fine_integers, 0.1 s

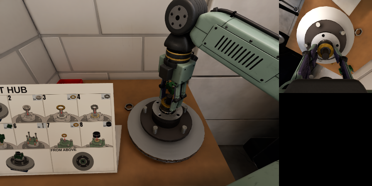R 568 -73 191, 0 0 -100, 77 64 0, 50. Base. Camera 241 6 489, 76 5 -64, 7 -100 0
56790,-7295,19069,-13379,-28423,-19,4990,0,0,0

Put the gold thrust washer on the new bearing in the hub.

56790,-7295,18469,-11235,-29335,-19,3669,11,14,4
